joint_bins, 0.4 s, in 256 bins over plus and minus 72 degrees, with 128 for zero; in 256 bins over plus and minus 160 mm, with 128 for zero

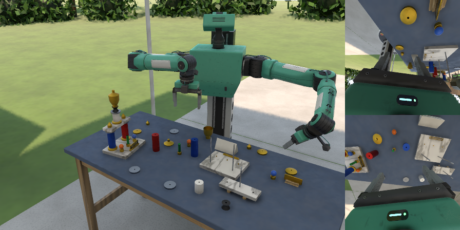R joints 104 21 -88 87 -78 97 -112, 603 -40 309, 0 0 -100, 0 100 0, 110. L joints 92 61 -104 70 127 -101 56, 562 463 148, -41 -47 -78, 75 -67 0, 72. Torso joints 539. Base. Camera 1886 343 869, -86 -31 -42, -33 95 -3

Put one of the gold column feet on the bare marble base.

128 128 128 128 128 128 128 255 109 122 131 106 142 132 123 167 128 128 128 128
